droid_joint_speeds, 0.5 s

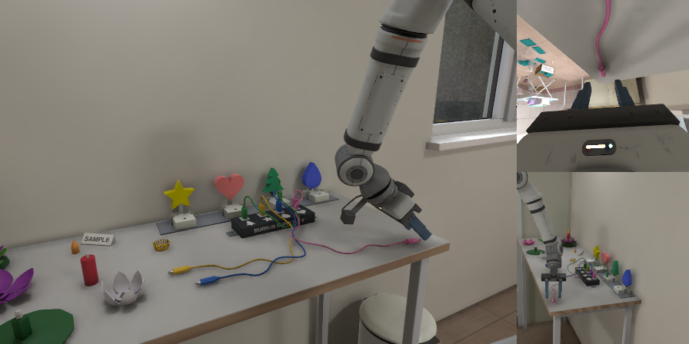R joints -9 36 122 -58 54 -26, 478 -88 37, -7 -71 -71, 100 -10 0, 44. Torso joints 454. Camera -40 432 339, 93 -28 -25, -29 -96 -2

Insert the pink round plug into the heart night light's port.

[-0.03, 0.01, 0.01, -0.03, -0.02, 0.03, 0.76, 0.000]
